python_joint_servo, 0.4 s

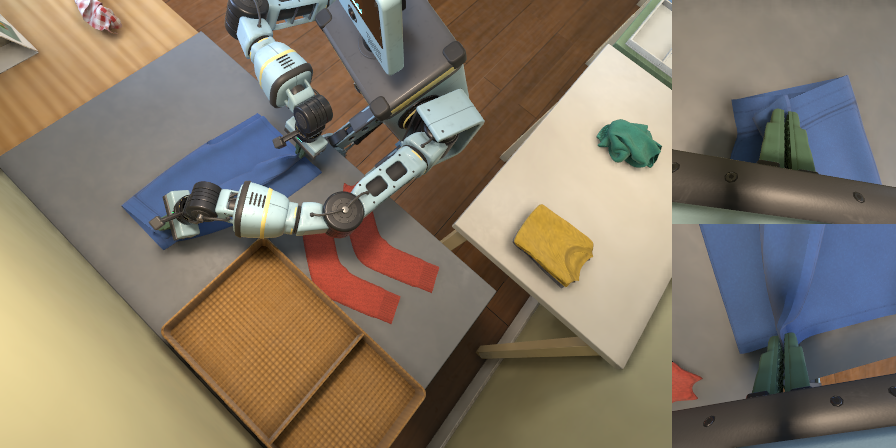R joints 139 -4 -92 99 -77 92 -97, 379 83 78, 4 -12 -99, 31 -94 12, 4. L joints 120 20 -83 56 76 -54 33, 792 125 55, 57 -28 -77, -16 -96 23, 3. Torso joints 290. Base. Camera 674 569 1041, -28 -24 -93, -88 46 14
right.servo_j([2.426, -0.067, -1.613, 1.720, -1.344, 1.598, -1.692])
right.gripper.move(0.004)
left.servo_j([2.099, 0.346, -1.441, 0.973, 1.324, -0.940, 0.579])
left.gripper.move(0.003)
torso.move(0.290)
base.move(0.000, 0.000, 0.000)

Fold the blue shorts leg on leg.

right.servo_j([2.380, -0.140, -1.691, 1.681, -1.402, 1.563, -1.679])
right.gripper.move(0.000)
left.servo_j([2.052, 0.373, -1.414, 0.979, 1.347, -0.898, 0.570])
left.gripper.move(0.002)
